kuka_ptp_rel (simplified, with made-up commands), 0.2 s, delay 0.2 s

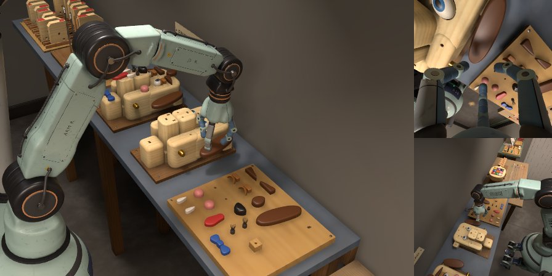R joints -7 20 89 3 67 79, 482 73 121, -8 6 -99, 28 -96 -8, 51, tips 0 -37 147, 27 16 147, -27 16 147. Torso joints 275. Base. Camera -16 -933 957, 35 73 -59, 91 -42 2

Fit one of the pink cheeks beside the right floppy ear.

PTP_REL {A1 2.94, A2 -2.49, A3 3.60, A4 0.12, A5 -1.63, A6 -11.11}
GRIP(28.5)
SET_thumb({thumb_x 0.0, thumb_y 4.0, thumb_z -1.1})
SET_index({index_x -5.7, index_y -2.8, index_z -2.0})
SET_middle({middle_x 5.6, middle_y -3.3, middle_z -2.0})
